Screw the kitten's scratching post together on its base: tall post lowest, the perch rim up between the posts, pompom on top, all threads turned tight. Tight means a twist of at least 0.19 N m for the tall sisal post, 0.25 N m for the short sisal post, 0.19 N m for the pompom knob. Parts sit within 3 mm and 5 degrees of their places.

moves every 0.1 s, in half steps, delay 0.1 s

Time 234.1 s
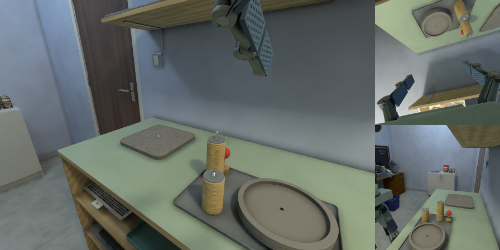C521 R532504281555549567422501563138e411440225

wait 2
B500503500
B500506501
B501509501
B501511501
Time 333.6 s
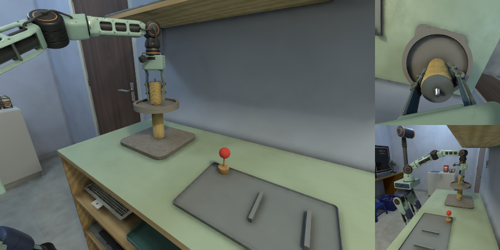C521 R463542455501600500401500514055e388479409

R500500497499506502500
R500500497499508502500
R500500497500508500500
R500500497500508500500
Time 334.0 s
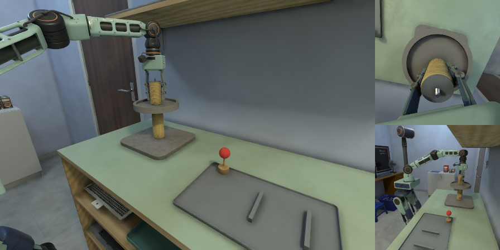C521 R463542455500600500401500517055e388479409

hold
hold
R500500497499504502531
hold
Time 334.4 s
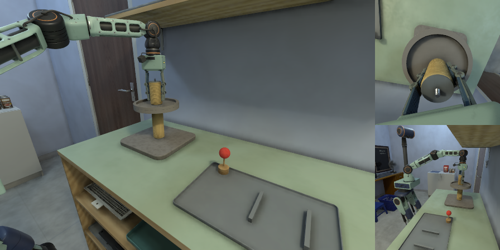C521 R463542455501600500402500519055e388479409

hold
hold
R500500500500500500500
hold
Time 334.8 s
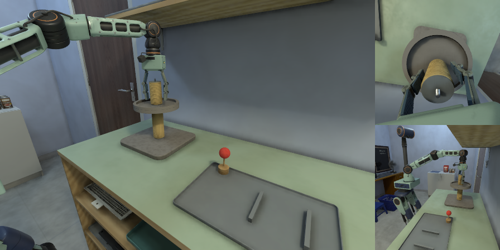C521 R463542454500600500402500520086e388479409

R498498496
R496490479e483488499
R492478455e466472494
R488468427501496498500e453452486
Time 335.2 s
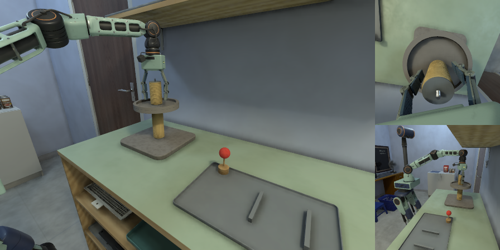C521 R462540451500600500402500520086e384476408

R489466403504490495500e443438476
R500482389510472487500
R514504381512452479500
R522520383509432469500
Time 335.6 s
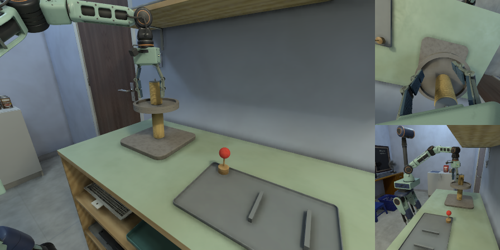C521 R462536430507600507400506505086e371460400

R531528392503422464500
R542534396494416465500
R556534399485414468500e530460442
R571534406475414473500e555482462
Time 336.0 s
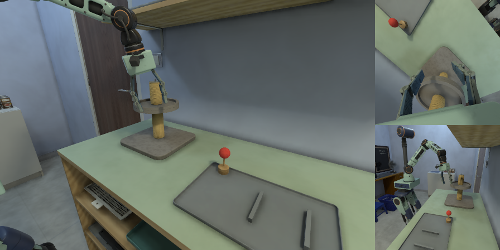C521 R469542407524596517418529451086e371446384

R581534416469416478500
R592532427467418474500
R599532435468420470500
R601532444469422465500
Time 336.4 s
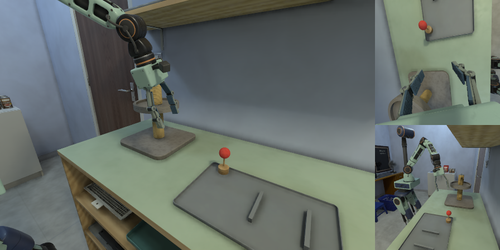C521 R488550389533593514470524408086e388447378

R602536453470426464500
R595542462475442468500
R585548472481460475500
R562546485489478484500e559528483
